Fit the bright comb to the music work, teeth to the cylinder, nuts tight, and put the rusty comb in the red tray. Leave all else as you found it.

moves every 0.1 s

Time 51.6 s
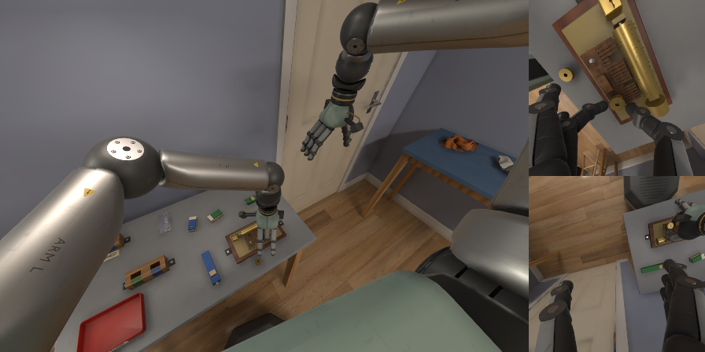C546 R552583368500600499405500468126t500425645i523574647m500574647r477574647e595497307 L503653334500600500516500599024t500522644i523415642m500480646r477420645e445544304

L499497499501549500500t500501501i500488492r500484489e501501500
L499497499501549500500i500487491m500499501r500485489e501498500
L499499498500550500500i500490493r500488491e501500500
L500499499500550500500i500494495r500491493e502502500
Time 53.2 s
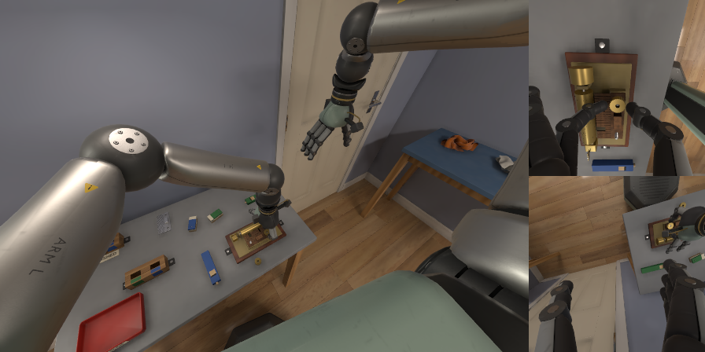C546 R552583368500600499405500468126t500425645i523574647m500574647r477574647e595497308 L502654334500600500545500411026t500523645i523398629m500479647r477398629e448540303

hold
Lt500498500m500502500
L500499498500499500500t500495500m500505500
hold
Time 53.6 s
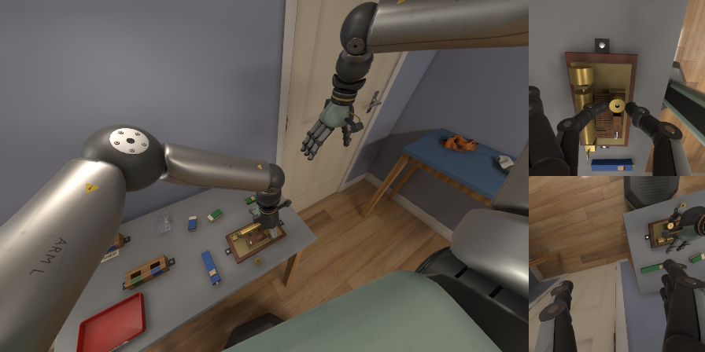C546 R552583368500600499405500468126t500425645i523574647m500574647r477574647e595497308 L503654334500600500545500411023t500521645i523398629m500480647r477398629e448540303

L499500499500499500500t500495500m500505500
L499500499500498500500t500497499m500505498r500501501
L499499499500497500500t500493497i500505504m500512495r500503503
L499499499501493500500t500488495i500506505m500519492r500505505
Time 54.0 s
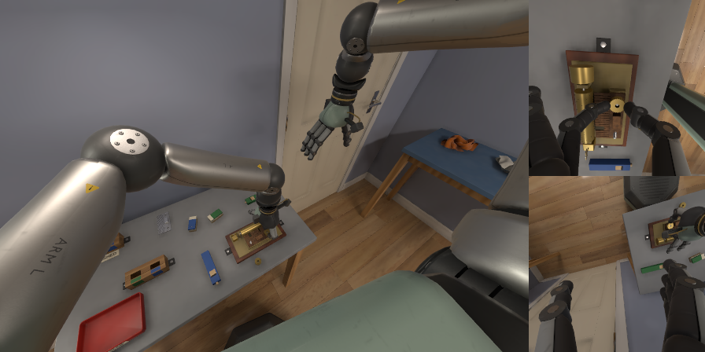C546 R552583368500600499405500468126t500425645i523574647m500574647r477574647e595497308 L503654334500600500548500412018t500519645i523398630m500483646r477398630e448540303

L499500499501485500500t500490496i500506505m500516494r500506505
L499500498500469500500t500494498i500506505m500507498r500506505
L499501497499454500500t500499500i500506505r500506504
L500502497500446500500t500499500i500506505m500505498r500506504
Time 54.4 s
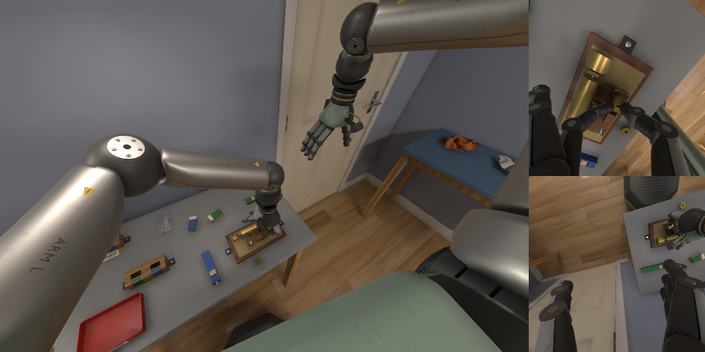C546 R552583368500600499405500468126t500425645i523574647m500574647r477574647e595497308 L502653334500600500586500450007t500513643i523406637m500488645r477406636e445544304

L500502497500445500500t500498500i500503502m500506498
L500502497500445500500t500497499i500500499m500508497r500506504
L500502497500444500500i500499499m500509497r500506504
L500502498500445500500t500496499m500510496r500506503
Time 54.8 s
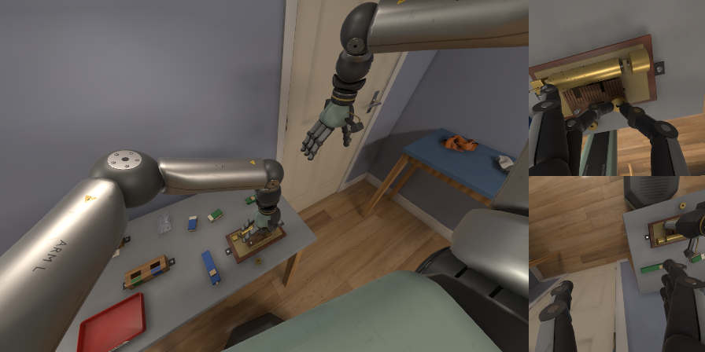C546 R552583368500600499405500468126t500425645i523574647m500574647r477574647e595497308 L502653334500600500596500529007t500513643i523411640m500488645r477413640e442552304

L501502498500445500500t500495498i500497498m500512495r500505502e499513499
L501502498500445500500t500494498i500498499m500513495r500504502e502507500
L501502499500445500500i500499499m500514494r500505502e502502499
L501502499500445499500e502501501
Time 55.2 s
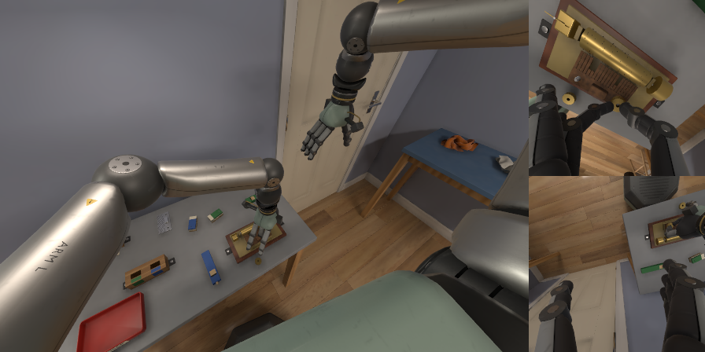C546 R552583368500600499405500468126t500425645i523574647m500574647r477574647e595497308 L502653334500600500552500585007t500513643i523410639m500488645r477417643e441554304

L501502499500445500500i500501500r500504502e503501500
L501502499500444500500i500504502e503501500
L501502500500444500500i500505503r500502501e503502500
L501502500500444500500i500506504e501505499
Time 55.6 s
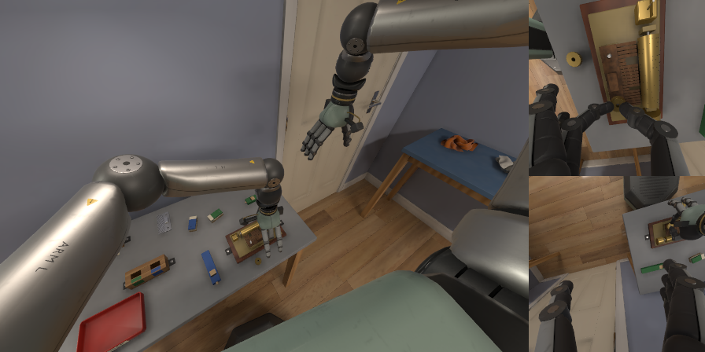C546 R552583368500600499405500468126t500425645i523574647m500574647r477574647e595497308 L503653334500600500463500593007t500513643i523414641m500488645r477421644e442554304

L500502500500444500500e502502500
L500502501501444500500e502502500
L500502501501445500500i500500499e503502501
L499502501500445500500e502502500
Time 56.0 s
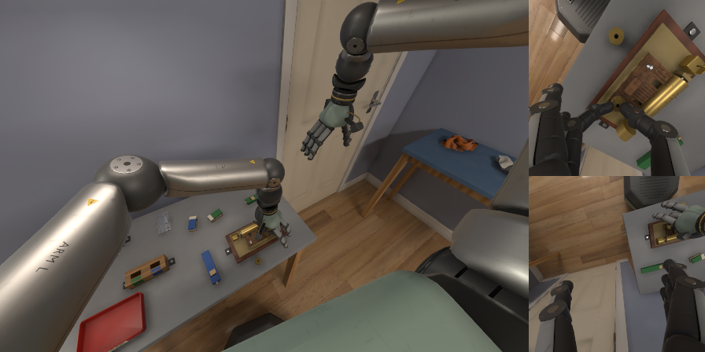C546 R552583368500600499405500468126t500425645i523574647m500574647r477574647e595497308 L503653334500600500411500545007t500513643i523418644m500488645r477422645e442555304

L499502501500445500500e502503500
L499502501500445500500i500504502e502500500
L498502500501445500500e500502500
L498502500501445500500e501503501
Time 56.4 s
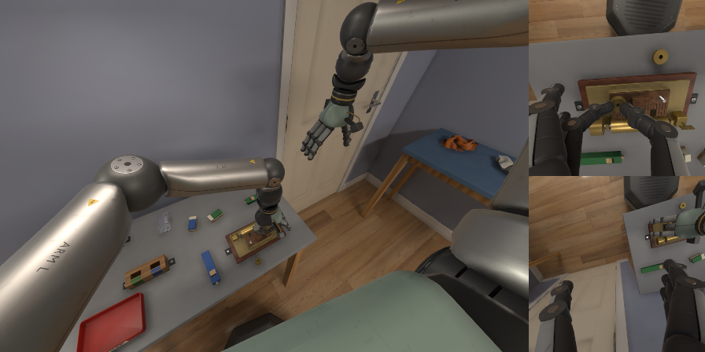C546 R552583368500600499405500468126t500425645i523574647m500574647r477574647e595497308 L503653334500600500407500464007t500513643i523419644m500488645r477422645e442555304

L498502500500445500500e502500500
L498502499500445500500
L498502499500445500500e498506499
L497502499500445500500e499505500
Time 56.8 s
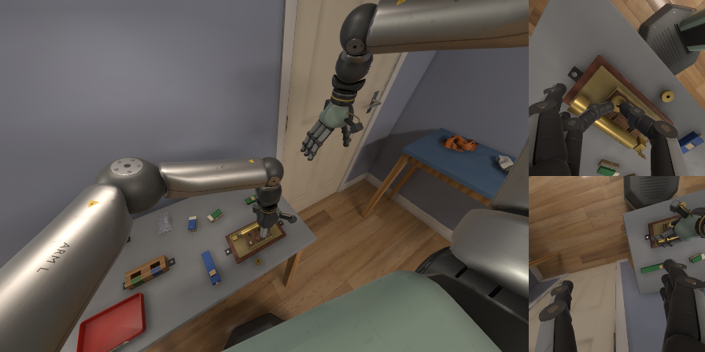C546 R552583368500600499405500468126t500425645i523574647m500574647r477574647e595497308 L503653334500600500473500404007t500513643i523421645m500488645r477422645e441555304

L498502498500448500500
L498502498500468500500
hold
hold
